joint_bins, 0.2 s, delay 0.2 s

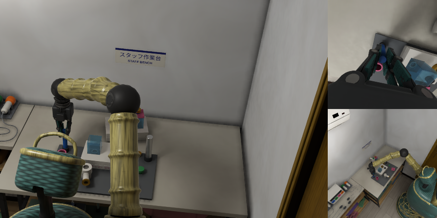R joints 137 -2 35 83 -25 -62 45, 787 92 124, 0 0 -100, -7 -100 0, 16. Torso joints 443. Camera -860 -258 1481, 81 -4 -59, 0 -100 7

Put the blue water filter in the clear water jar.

137 136 127 132 129 121 123 22 128
